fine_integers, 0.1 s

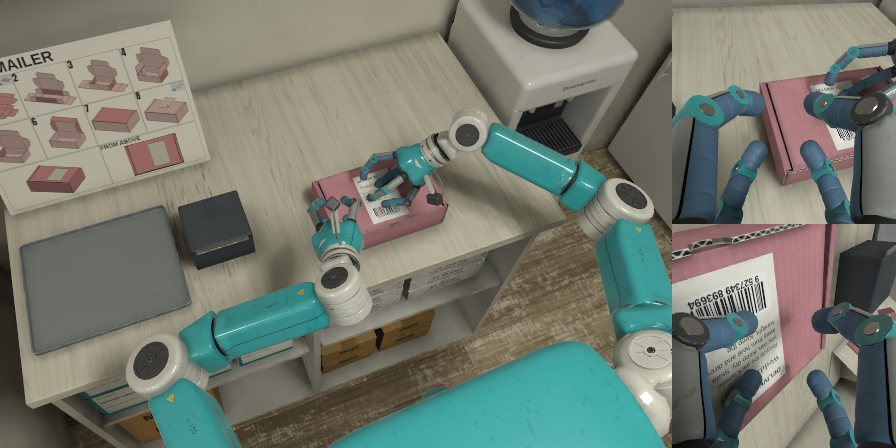R 568 -118 957, 14 73 -67, 76 35 55, 53, tips 0 -32 122, 33 0 123, 0 34 123, -33 0 123. L 502 2 1040, 86 -31 -40, 8 -70 71, 41, tips 0 27 123, 26 0 123, 0 -27 123, -26 0 123. Base. Camera 1 238 1901, 47 -23 -85, -40 -92 2
56830,-11766,95661,-12072,-23931,-11512,5277,0,-3223,12246,3349,0,12319,0,3393,12289,-3290,0,12279,50184,152,103993,21205,5927,11707,4063,0,2713,12284,2646,0,12347,0,-2690,12320,-2638,0,12306,0,0,0

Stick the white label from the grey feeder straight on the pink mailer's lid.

56914,-11771,95657,-12080,-23944,-11462,5534,0,-3487,12346,3411,0,12305,0,3426,12296,-3381,0,12320,50225,139,103949,21212,5930,11700,4053,0,2697,12280,2635,0,12351,0,-2766,12305,-2670,0,12316,-11,2,-2
